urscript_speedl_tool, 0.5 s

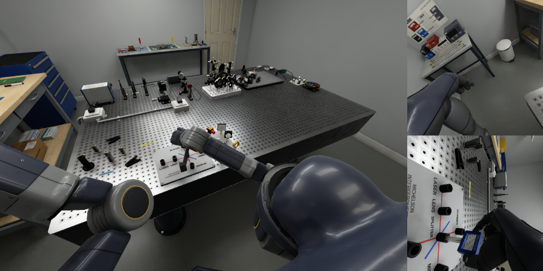R -86 498 494, 23 79 58, -93 -1 37, 28, tips 16 17 124, 16 75 125, 6 45 63, -10 42 56, -22 42 51. L -437 273 78, 2 100 7, 86 -5 50, 96, tips 15 12 123, 21 -106 124, 4 -106 125, -13 -107 122, -28 -104 102. Base. Head -36 42. Camera 607, 0 67 74, 100 0 0

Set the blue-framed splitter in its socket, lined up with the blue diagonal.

speedl(in_tool([0.015, 0.000, 0.020, 0.00, 0.00, 0.00]), a=5) # right
rq_move(223) # right
set_thumb([0.000, 0.000, 0.000]) # right
set_index([0.000, 0.000, 0.000]) # right
set_middle([0.000, 0.000, 0.000]) # right
set_ring([0.000, 0.000, 0.000]) # right
set_little([0.000, 0.000, 0.000]) # right
speedl(in_tool([0.000, 0.000, 0.000, 0.00, 0.00, 0.00]), a=5) # left
rq_move(0) # left
set_thumb([0.000, 0.000, 0.000]) # left
set_index([0.000, 0.000, 0.000]) # left
set_middle([0.000, 0.000, 0.000]) # left
set_ring([0.000, 0.000, 0.000]) # left
set_little([0.000, 0.000, 0.000]) # left
set_base([0.000, 0.000, 0.000])
set_head([0.00, 0.00])
